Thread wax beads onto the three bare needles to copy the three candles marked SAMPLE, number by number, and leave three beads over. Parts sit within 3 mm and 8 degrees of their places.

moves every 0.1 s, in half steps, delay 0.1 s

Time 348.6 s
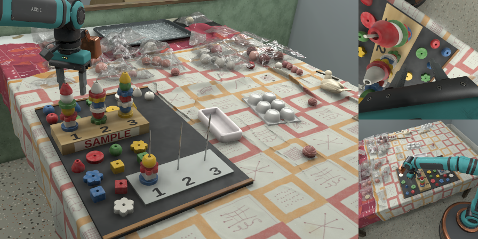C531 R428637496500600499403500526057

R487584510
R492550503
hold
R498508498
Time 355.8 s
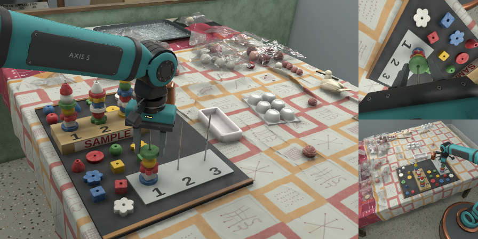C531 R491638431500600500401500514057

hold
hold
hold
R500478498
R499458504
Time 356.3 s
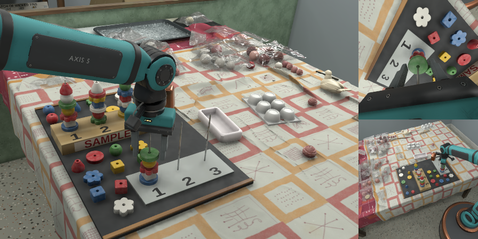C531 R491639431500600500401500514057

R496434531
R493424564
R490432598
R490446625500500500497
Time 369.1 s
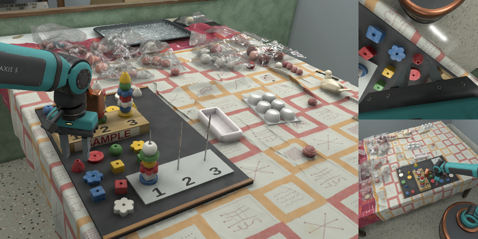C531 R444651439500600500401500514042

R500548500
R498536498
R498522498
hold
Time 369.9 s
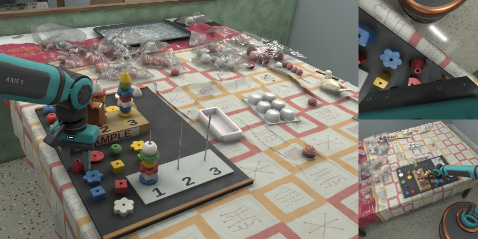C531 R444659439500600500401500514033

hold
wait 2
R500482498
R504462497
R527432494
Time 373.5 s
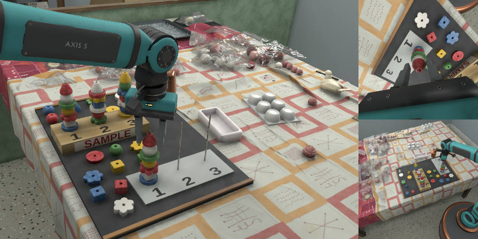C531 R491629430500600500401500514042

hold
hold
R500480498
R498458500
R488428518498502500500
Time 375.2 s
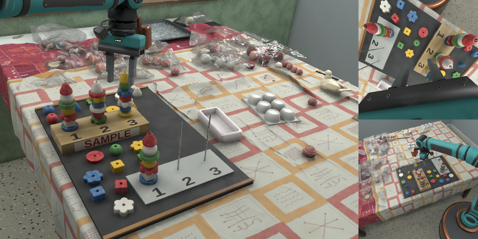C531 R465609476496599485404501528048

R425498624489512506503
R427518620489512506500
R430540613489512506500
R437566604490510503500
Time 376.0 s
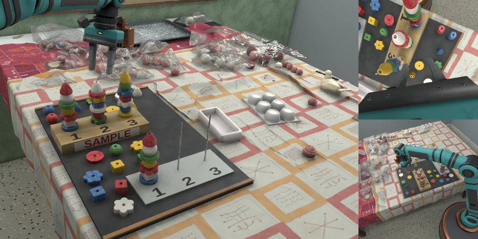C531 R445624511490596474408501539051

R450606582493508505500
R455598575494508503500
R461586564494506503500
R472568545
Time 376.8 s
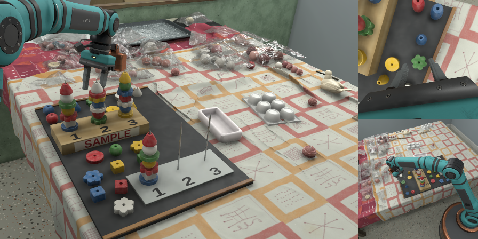C531 R436648528485594469410500543054

hold
hold
R500512498
R499526496500498500500
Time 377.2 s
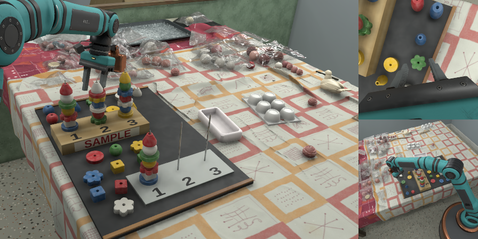C531 R435649528485594469410500543054

R499542496
R500548498
R500542498500498500500
R500532498
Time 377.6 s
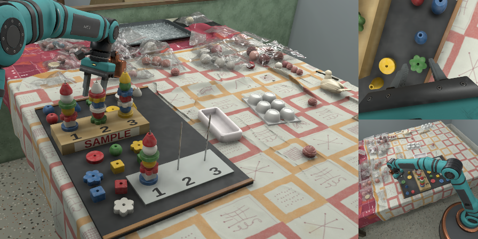C531 R436656528485594469409500543054

R500518498
hold
R498506498500500500480
R498506498500500498500
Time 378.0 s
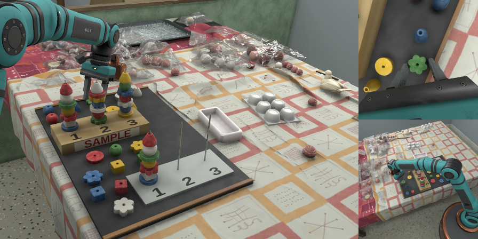C531 R436657528485594469409499542053

hold
R501506496
hold
hold
R501486494
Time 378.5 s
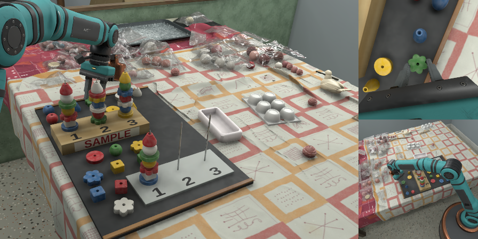C531 R435657529486594469409500542042

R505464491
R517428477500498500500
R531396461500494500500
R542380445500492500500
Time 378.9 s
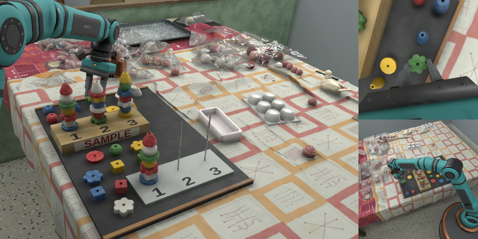C531 R437650526486594469409500541042

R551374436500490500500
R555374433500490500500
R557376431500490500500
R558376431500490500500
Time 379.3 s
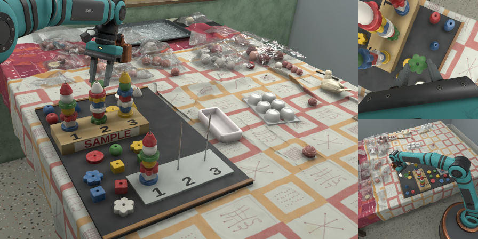C531 R446631517487594469407500536043

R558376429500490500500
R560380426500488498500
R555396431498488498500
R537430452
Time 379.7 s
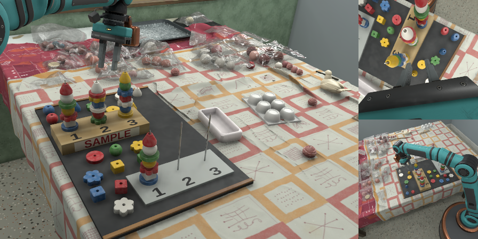C531 R455613506489594468405500531034

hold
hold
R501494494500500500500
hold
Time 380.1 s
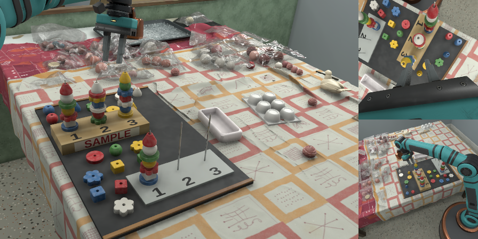C531 R457609503490594467404500529034

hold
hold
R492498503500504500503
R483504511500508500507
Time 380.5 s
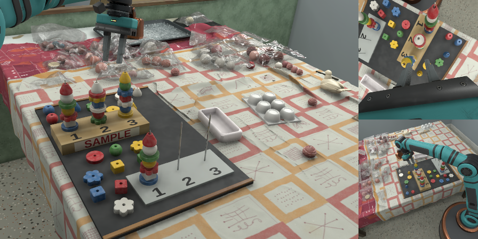C531 R457609503490594468404500530037

R465534525500516500500
R451572538500524500504
R440604547500528500500
R437620552500530500505
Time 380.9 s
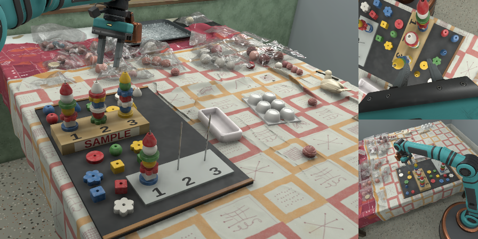C531 R451617508487594469408500539045

R437624552500532500500
R437624550502532500504
R442616545502530500500
R449602540502524500500
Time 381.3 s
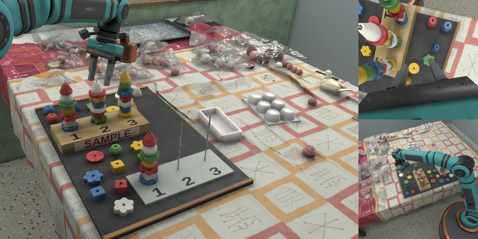C531 R442637516482594471416501554054

R464578528500518502500
R478556515
R491532505
R496514501502502500500
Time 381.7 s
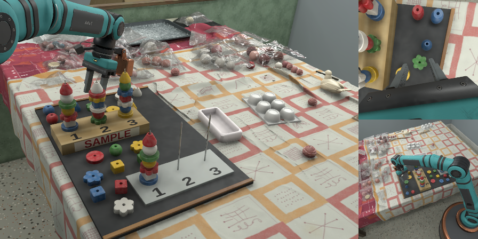C531 R437648520479594472420500560054

R498502498
hold
hold
hold
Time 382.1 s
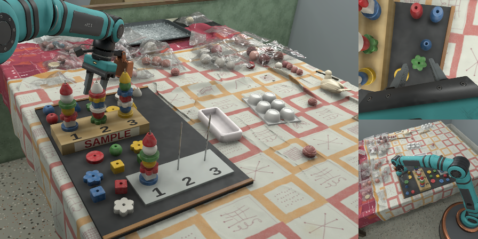C531 R437648520479594473421500561054

hold
R500512498500502500500
R500526498
R500542498
R499548496500502500500
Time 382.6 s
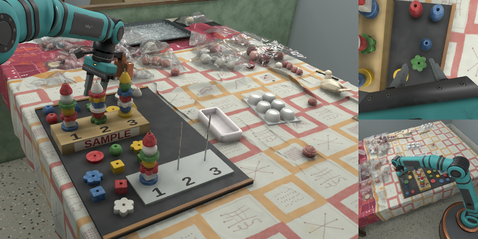C531 R437652520479594473421500561054

R499544496
R500532498
R500518498
hold
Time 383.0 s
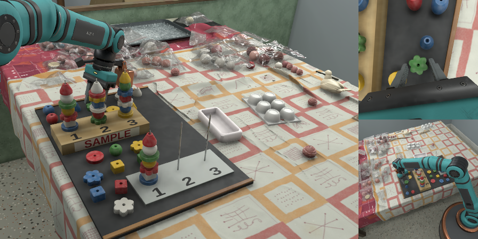C531 R437658520479594473421500562054

hold
R498498498500500500480
hold
hold
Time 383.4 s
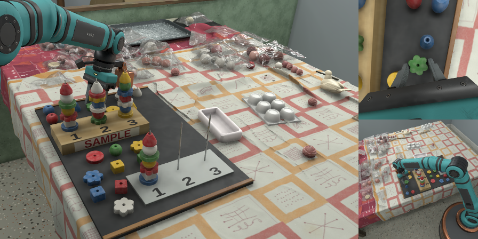C531 R437658520479594473421500562042

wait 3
R499478496
R503454493
R515416480502496500500
R529388465502492500500
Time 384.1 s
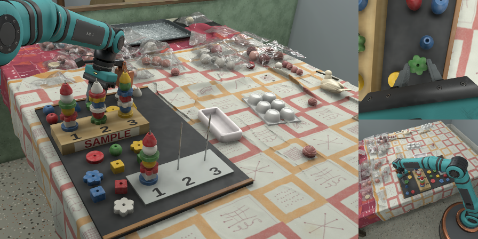C531 R438655520479594473421500562042

R543370451500488500500
R550364444500486500500
R552364440498484500500
R554362439498484498500
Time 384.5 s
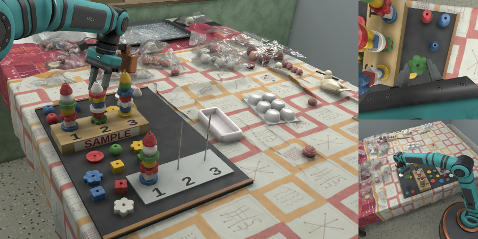C531 R444636513480594472418499557042

R553364438498484498500
R557366435500484498500
R567384423500482500500
R578406412500478500500
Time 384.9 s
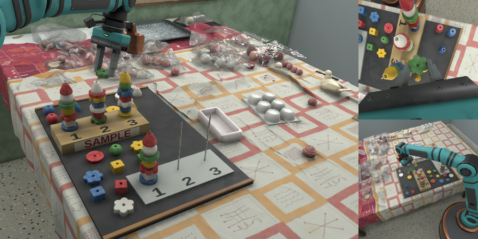C531 R453616503483594471413500550042

R590442398498474500500
R599472390498472500500
R604496385498470498500
R606510383500470498500
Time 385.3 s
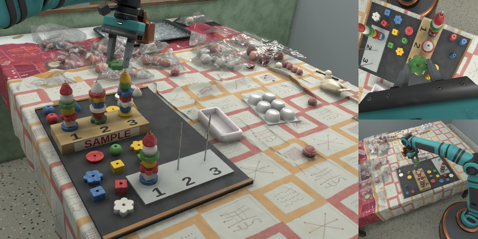C531 R467607488487594469407499538042

R606514383500470498500
R606518381500470498500
R606518381500470498500
R606518383500470500500
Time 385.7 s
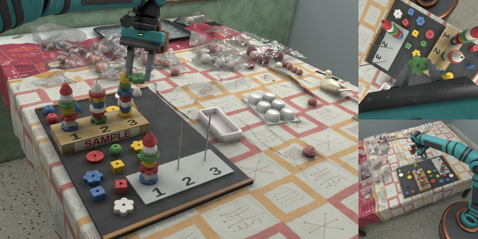C531 R483609471492594467403500523042

R606518383500470500500
R606518383500470498500
R599518392500472498500
R585518405500474498500
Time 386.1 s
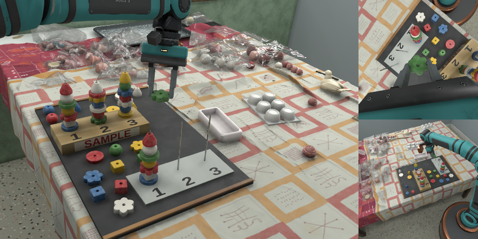C531 R500612453497594466400499507042

R560520430
R538524456500488498500
hold
hold
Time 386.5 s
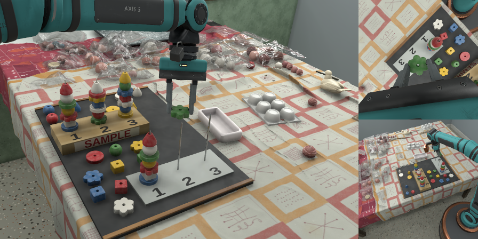C531 R509615443501594466400500497042

R501504496
R499500496500500500500
hold
hold
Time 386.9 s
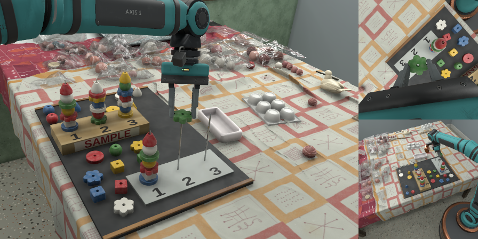C531 R510617442501594466400500497042

R498500498
R498504498
R498512498
R498520498
R500536498
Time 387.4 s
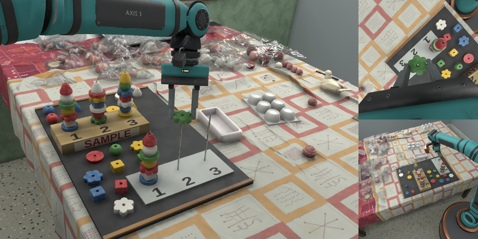C531 R510618442501594466400500497042

R500554498
R500580498
R500604498
R500620498
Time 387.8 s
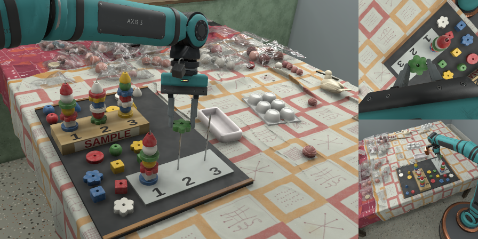C531 R510627442501594466400500497042

R498626498
R498620498
R498608498
R498584498
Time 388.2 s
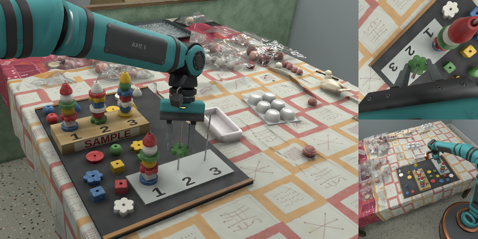C531 R510647442501594466400500497042

R498558498502500500510
R500532498
R500514498
hold
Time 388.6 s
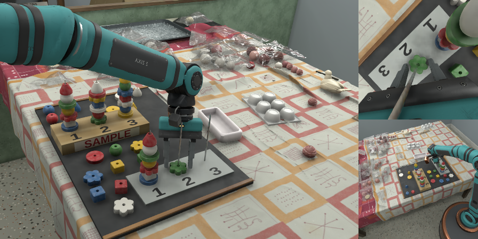C531 R510656442501594466400500497052

hold
hold
R498478498
R498452498
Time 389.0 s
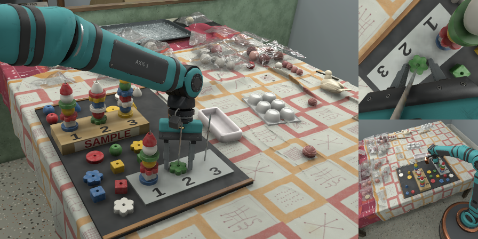C531 R510656442501594466400500497052

R498412498
R498380498
R494358501
R488350504500504500500
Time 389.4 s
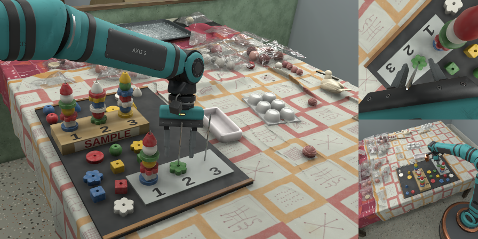C531 R510641442501594466400500497052

R479348507498506500500
R466356515498512500500
R436384530498520500500
R404418547500530500500
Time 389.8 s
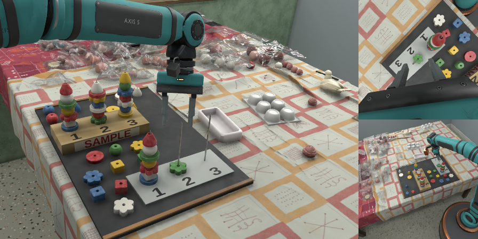C531 R505619445500594466400500502052

R380452560500538500500
R366472566500542500497
R361482569500544502500
R359488569500544502500
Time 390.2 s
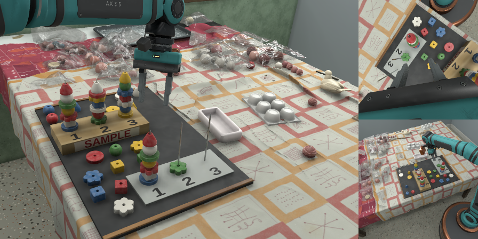C531 R486613455493594467403501522049

R357490572500544502500
R357490572500544502500
R355490572500546502500
R357490572500546502500
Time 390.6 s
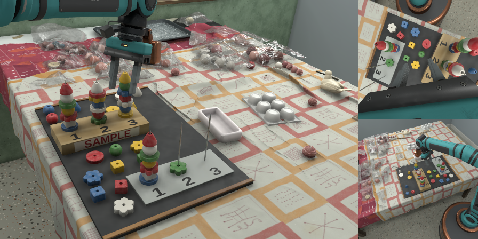C531 R465611466485594469410501544049

R357490572500546502500
R357490572502544502497
R355492572502544502497
R357496572502544502500
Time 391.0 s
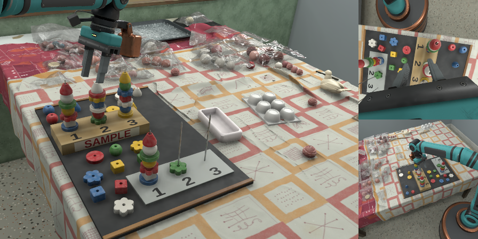C531 R443610478479594474423501564046

R363516569500544502500
R374544563500540502500
R395580554500534502500
R415608541500528502500
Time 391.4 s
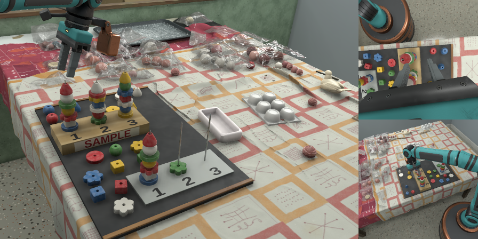C531 R423615488473594479438501579046

R434628532500522502500
R443638527502518500500
R453632523502516500500
R460616518502512500500
